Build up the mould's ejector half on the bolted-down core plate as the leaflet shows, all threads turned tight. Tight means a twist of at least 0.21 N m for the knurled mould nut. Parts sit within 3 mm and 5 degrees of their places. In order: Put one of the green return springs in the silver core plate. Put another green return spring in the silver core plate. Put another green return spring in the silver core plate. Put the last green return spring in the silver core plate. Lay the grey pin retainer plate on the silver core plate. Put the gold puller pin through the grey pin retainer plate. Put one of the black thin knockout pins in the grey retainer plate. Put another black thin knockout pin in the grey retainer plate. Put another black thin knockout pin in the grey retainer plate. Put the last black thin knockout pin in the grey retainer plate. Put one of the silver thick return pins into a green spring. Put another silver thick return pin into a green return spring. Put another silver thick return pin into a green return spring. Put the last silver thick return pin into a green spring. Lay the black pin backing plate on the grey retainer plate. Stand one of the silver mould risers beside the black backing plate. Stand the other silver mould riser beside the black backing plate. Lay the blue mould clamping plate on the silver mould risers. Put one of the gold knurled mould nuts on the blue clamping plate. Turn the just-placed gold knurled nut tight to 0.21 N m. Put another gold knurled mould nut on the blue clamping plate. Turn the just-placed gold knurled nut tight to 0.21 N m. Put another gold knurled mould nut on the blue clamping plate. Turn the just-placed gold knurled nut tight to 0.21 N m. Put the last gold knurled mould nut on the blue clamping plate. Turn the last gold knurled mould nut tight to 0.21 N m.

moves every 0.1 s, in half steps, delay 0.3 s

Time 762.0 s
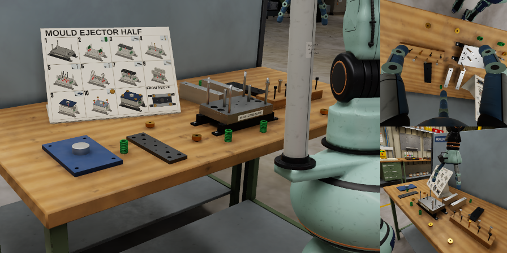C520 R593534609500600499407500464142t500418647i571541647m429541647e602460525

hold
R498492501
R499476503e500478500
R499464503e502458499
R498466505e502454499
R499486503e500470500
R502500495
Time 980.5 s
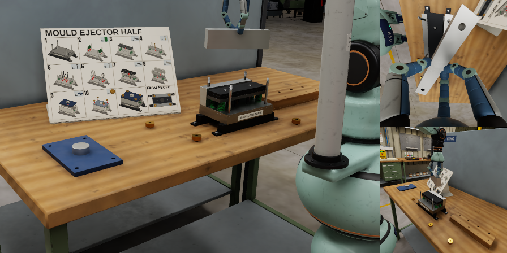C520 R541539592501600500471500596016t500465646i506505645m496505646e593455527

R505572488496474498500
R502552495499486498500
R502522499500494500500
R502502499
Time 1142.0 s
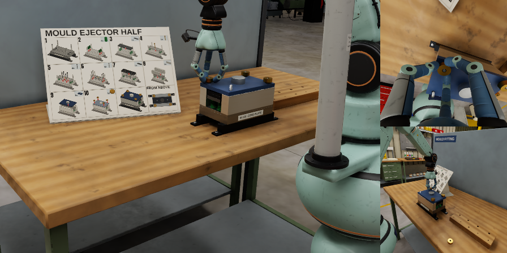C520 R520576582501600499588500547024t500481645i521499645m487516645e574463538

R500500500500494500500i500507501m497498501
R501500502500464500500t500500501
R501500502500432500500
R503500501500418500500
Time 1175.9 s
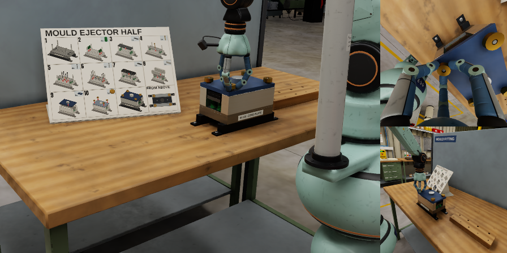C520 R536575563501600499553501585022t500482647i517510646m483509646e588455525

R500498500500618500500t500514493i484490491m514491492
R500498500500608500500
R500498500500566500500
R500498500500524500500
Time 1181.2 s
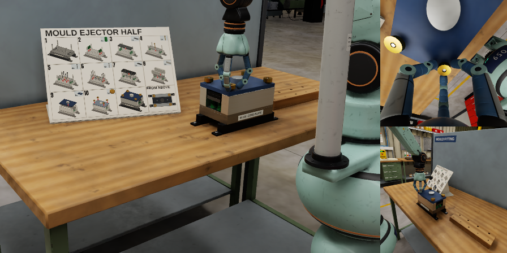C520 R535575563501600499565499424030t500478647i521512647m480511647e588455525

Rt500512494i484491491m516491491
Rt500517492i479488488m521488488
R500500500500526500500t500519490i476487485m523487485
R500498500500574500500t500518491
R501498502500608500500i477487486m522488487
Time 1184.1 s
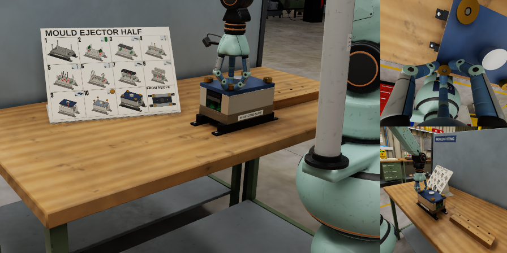C520 R535575563501600499594500534020t500482646i517510646m485508646e587455525

R500498500500544500500
hold
hold
hold
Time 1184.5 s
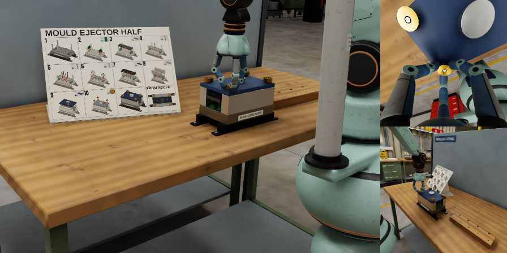C520 R535575563501600499592499461020t500482646i517509646m485508646e587455525

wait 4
Rt500508497i489493495m511495495
Rt500501500i499500500m501500500
Rt500498500i502501500m498501500
R500498500t500496500i503502500m497502500
Rt500493499i506503499m493504499
Rt500493500i506504500m493504500
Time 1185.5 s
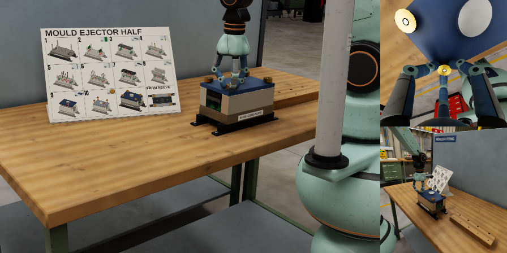C520 R535575563501600499592499460023t500481646i518510647m484509647e587455525

Ri503502500
hold
R500500500500474500500m499501500
R502500499500428500500
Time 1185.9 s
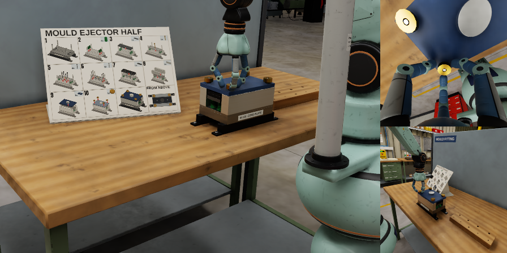C520 R535575563501600499592499460037t500474646i524513646m478513646e588455525

R503500498500396500500
R502500499500386500500
R502500499498384501500
R501500502498384501500
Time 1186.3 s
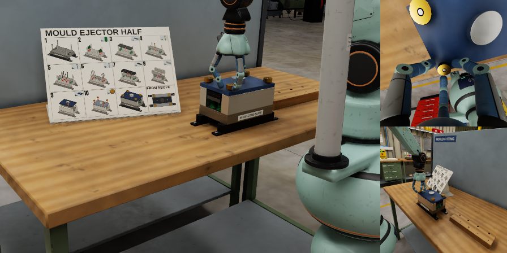C520 R535575563501600499600499494039t500473646i524514646m476514646e588455525

R501500502500384500500
R501500502500388500500
R501500502500388500500
R501500502498386501500
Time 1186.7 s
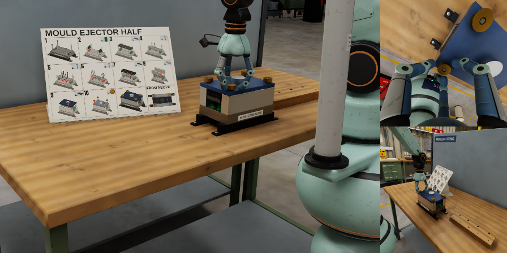C520 R536575563501600499567500574039t500473646i524514646m476514646e588455525

R501500502498382501500
R499500503500384500500
R498500501500384500500
R498500501500386500500
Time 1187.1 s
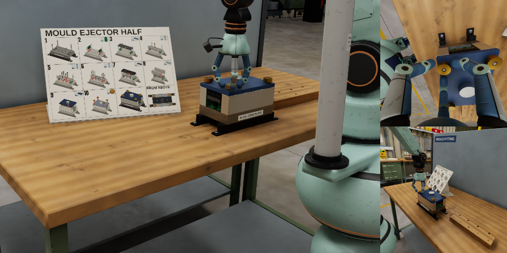C520 R536575563501600499488501599039t500473646i524514646m476514646e588455525

R500500500500384500500
R500500500500384500500
R498500501498386501500
R498500501498384501500
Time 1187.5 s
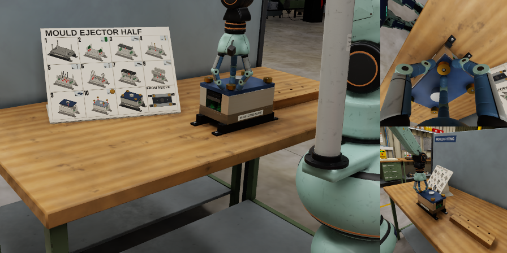C520 R536575563501600499416501554039t500473646i524514646m476514646e588455525

R498500501500386500500
R497500499500384500500
R499500498500386500500
R499500498501384502500
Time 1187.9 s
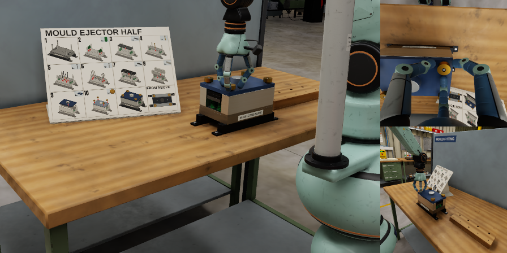C520 R536575563501600499405500470039t500473646i524514646m476514646e588455526

R499500498501384502500
R499500498500386500500
R500500500500386500500
R500500500500384500500
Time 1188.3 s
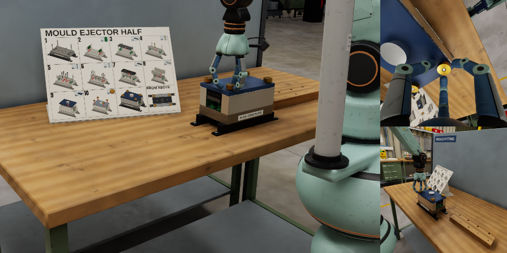C520 R535575563500600499462499407039t500473646i524514646m476514646e588455525

R501500497500412500500
R501500497500458500500
R500500500500490500500
hold
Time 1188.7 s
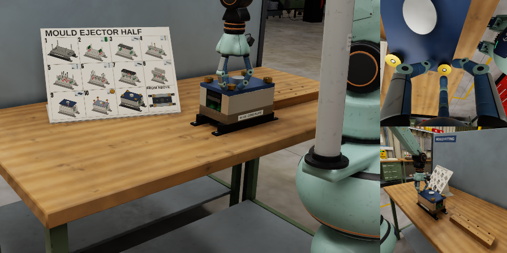C520 R535575563501600499544499410039t500473646i524514646m476514646e587455525

hold
Rt500510500i491495500m510494500
Rt500506498i491495497m509495497
Rt500503500i497499500m503498500
Rt500503501m503498501
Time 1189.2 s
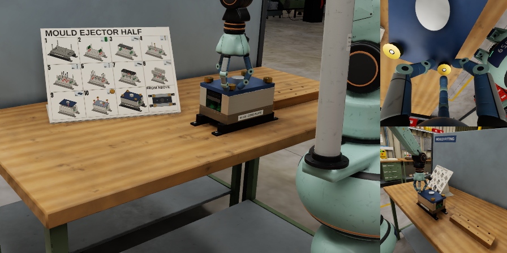C520 R535575563501600499553499416039t500473646i524514646m476514646e587455525

Rt500502501m498501501
Rt500504501i501500501
Rt500507497i490494496m511494495
Rt500517491i478487487m523487487
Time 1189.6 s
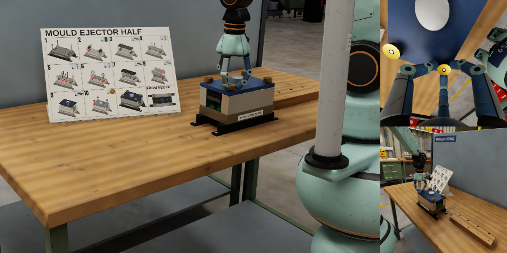C520 R535575563501600499553499415027t500479646i519511646m482510646e587455525

Rt500525484i469482477m531482477
Rt500522486i472483480m528485480
R500498500500524500500t500517490i477486485m522489486
R500498500500570500500t500517491i477486486
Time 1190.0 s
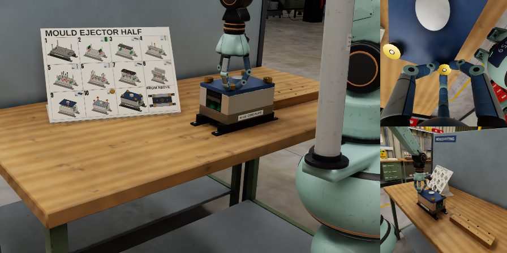C520 R535575563501600499553499415020t500483646i517510646m485508645e587455525

R501498502500600500500i476486485m523488486
R501500502500608500500t500520489i473485482m525486483
R499500503500610500500t500523487i470483479m528485480
R501498502500608500500t500525485i467482476m530484477
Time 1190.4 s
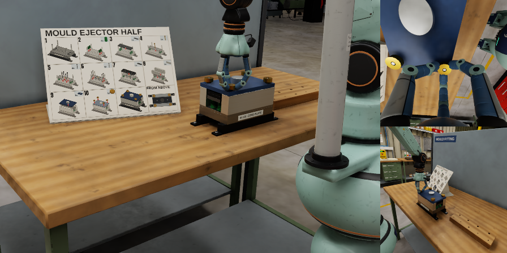C520 R535575563501600499522499402020t500483645i518509645m486508645e587455525

R501498502500610500500
R501500502499612498500i468483476m529484478
R501498502499610498500
R501498502500608500500
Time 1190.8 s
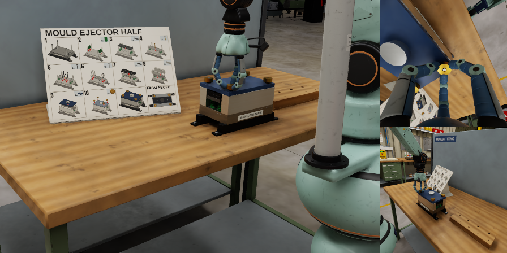C520 R535575564500600499443499418019t500483645i518509645m486508645e587456526

R501500502502610499500
R501498502502610499500
R501498502500610500500t500524486i468483477m527484479
R500498500500608500500
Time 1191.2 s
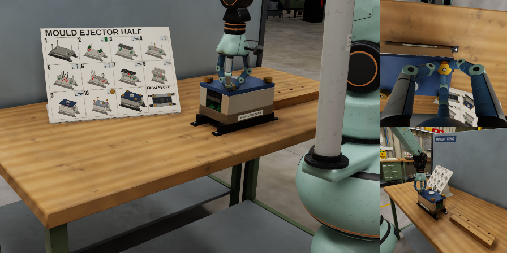C520 R536576564501600499401500487019t500483645i518509645m487507645e587456526

R500498500500594500500
R500498500500568500500
R498498501500552500500
R499498503500546500500
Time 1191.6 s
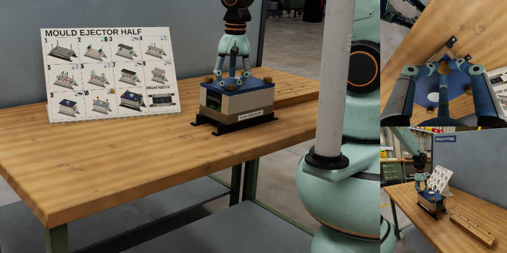C520 R536576564501600499422501563019t500483645i518508645m487507645e587456526

R499498503500540500500
R498498501500532500500
R498498501500526500500
R499498503502524499500
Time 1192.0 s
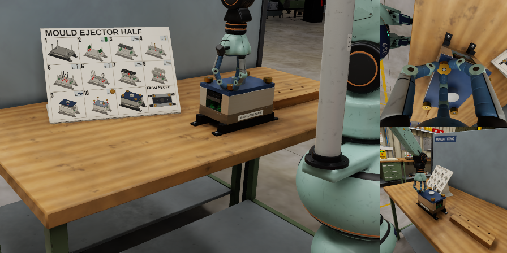C520 R536576564501600498454502589019t500482646i519508645m487507645e588455526

R499498503502524499500
R499498503500524500500t501524486i468485478m526484480
R499498503501524502500
R499498503501524502500
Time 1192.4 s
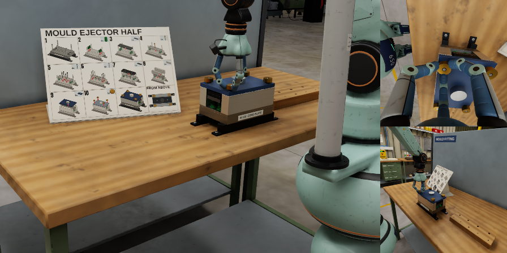C520 R536576563501600499473501596019t500482646i519508645m487507644e588455526

R499498503500524500500
R498498504500524500500
R498498504500524500500
R499498503500524500500t501524486i466487478m524483481
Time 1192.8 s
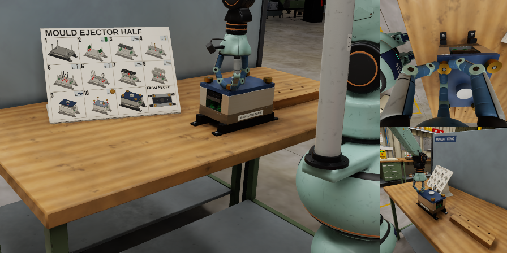C520 R536576563500600499491501600019t500482646i519507645m488508644e588455525

R498498504502524499500
R498498504502526499500
R498498504500526500500t501524486i466488477m523482481
R498498504500524500500t501524486i466489478
